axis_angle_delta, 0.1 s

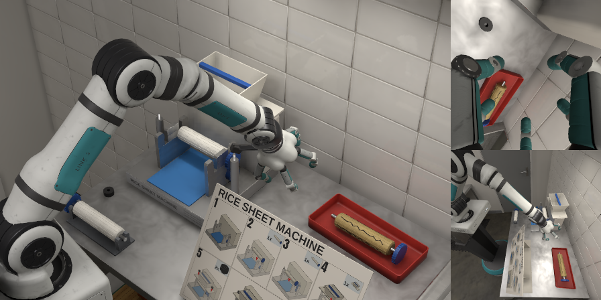R 748 22 201, 51 15 -85, 84 -27 46, 105, tips 0 -61 147, 58 -19 147, 36 49 146, -36 49 147, -57 -19 146. Base. Camera -229 -992 1438, 47 60 -65, 78 -63 -3

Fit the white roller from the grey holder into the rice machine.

position: -3.9 4.3 0.5; rotation: -0.29 -0.15 0.94 3.7; thumb: 0.0 -0.1 0.0; index: 0.1 0.0 0.0; middle: 0.0 0.1 0.0; ring: 0.0 0.0 0.0; little: 0.0 0.0 0.0
base: 0.0 0.0 0.0
